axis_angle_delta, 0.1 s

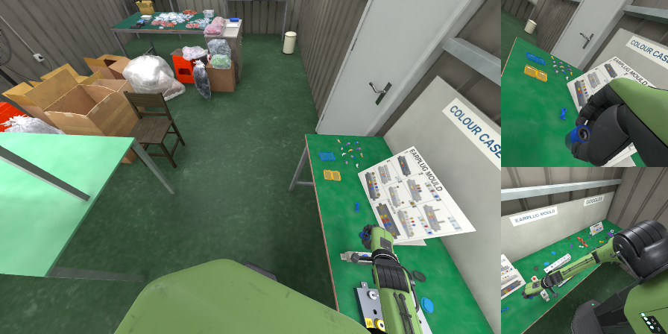R 447 -330 136, 33 -6 -94, 93 -16 34, 21, tips 15 28 124, 24 64 125, 7 64 125, -10 43 56. Base. Camera 120 28 832, 54 23 -81, 39 -92 0

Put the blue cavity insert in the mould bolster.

position: -0.1 0.0 0.1; rotation: 0.32 -0.94 0.14 0.1; gripper: 0.6; thumb: 0.2 1.6 -0.5; index: -0.2 -0.7 -0.3; middle: 0.0 -0.9 -0.3; ring: 0.0 0.0 0.0
base: -1.4 0.0 -3.6
